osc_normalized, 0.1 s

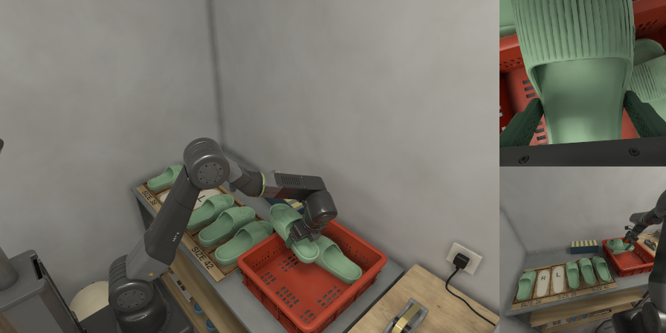R 592 -168 187, 6 38 -92, 98 -18 0, 90. Base. Camera -20 -688 1034, 51 65 -56, 78 -63 -3

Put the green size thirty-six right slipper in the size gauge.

[-0.027, 0.142, -0.005, -0.002, -0.001, -0.066, -0.46, 0.000, 0.000, 0.000]
